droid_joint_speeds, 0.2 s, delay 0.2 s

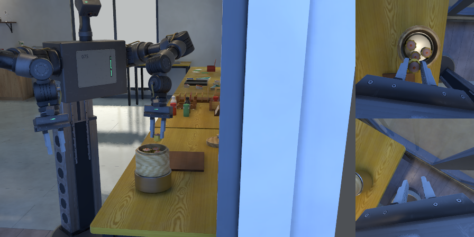R joints 114 61 -122 128 -70 -14 -17, 461 -401 967, 29 -5 -95, -17 -98 0, 34. L joints 103 3 -112 87 -58 10 -68, 552 -8 952, 8 -17 -98, -90 -43 0, 31. Torso joints 746. Camera 1577 -948 1382, -67 70 -25, 72 69 0

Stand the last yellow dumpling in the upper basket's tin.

[0.00, -0.01, 0.00, 0.01, -0.01, 0.00, 0.02, 0.69, -0.01, -0.24, -0.07, -0.33, 0.05, 0.17, -0.31, 0.72, 0.000]
